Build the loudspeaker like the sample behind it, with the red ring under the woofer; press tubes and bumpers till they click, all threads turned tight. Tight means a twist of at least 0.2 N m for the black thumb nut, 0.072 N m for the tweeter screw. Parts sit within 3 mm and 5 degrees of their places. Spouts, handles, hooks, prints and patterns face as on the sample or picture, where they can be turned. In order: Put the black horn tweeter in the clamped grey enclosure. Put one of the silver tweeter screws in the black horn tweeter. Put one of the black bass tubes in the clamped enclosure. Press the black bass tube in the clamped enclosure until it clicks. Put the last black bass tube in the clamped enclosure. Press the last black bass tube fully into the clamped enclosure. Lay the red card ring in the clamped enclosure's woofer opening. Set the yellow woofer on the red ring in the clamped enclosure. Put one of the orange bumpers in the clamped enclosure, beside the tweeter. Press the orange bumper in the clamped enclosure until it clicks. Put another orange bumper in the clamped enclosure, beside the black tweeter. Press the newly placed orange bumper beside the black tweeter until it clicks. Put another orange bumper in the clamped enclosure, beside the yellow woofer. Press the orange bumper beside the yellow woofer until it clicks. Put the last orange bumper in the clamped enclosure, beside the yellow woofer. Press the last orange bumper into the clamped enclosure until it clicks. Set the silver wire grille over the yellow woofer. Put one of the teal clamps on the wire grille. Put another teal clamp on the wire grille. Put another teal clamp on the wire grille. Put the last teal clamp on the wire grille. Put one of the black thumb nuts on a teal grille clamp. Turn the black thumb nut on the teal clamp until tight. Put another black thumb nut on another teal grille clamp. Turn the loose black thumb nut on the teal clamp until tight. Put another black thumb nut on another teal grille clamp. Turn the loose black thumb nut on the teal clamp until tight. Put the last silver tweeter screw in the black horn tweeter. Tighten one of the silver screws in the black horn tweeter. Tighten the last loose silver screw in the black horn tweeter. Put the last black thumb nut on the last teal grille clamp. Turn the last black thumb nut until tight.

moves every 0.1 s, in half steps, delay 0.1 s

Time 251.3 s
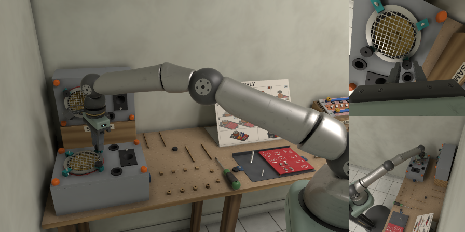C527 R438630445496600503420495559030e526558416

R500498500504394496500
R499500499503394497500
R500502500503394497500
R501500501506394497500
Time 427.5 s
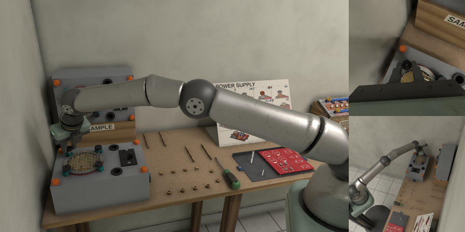C527 R414629438470591530570500572024e519561399

R500508500
hold
R501502499
hold
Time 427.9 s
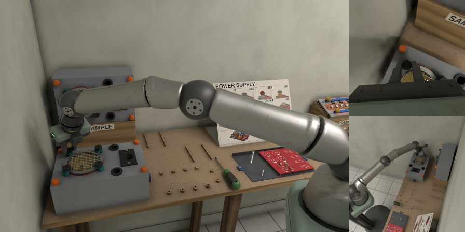C527 R414630438469590530570500572023e519561399

hold
R501502499485540514508
R501500499475568523510
R501498499494514505504
R500496500518440481500
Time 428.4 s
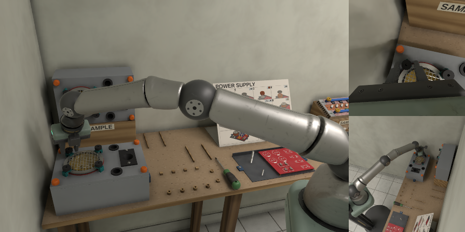C527 R415630438469590530586513550033e519560398

R499500501529408470500
R499500501534404469500
R500500500534404469500
R500500500528418474493
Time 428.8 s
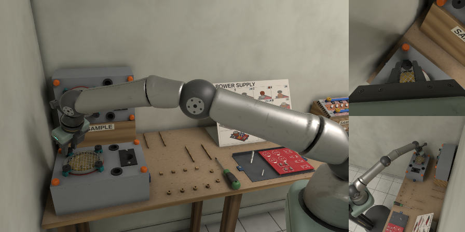C527 R415630438469591529543486589028e519561400

R500500500504486496500
R500502500480560519500
R500500500468592530500
R499502501466598531500
